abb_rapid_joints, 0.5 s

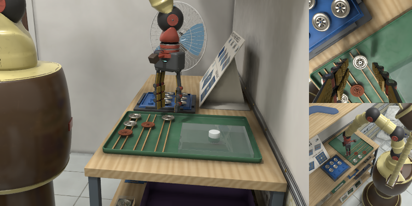R joints -3 15 41 96 0 27 -45, 526 30 64, 0 0 -100, 74 -67 0, 58. Torso joints 257. Camera 394 -990 388, 8 95 -30, 100 -8 0
MoveAbsJ [-3.3,15.1,41.5,96.4,0.4,26.9,-44.7], vmax, fine, tool0;
g_MoveTo 57.5;
Set_torso [257.3];

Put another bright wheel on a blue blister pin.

MoveAbsJ [-3.5,17.3,42.5,95.3,0.1,24.9,-44.1], vmax, fine, tool0;
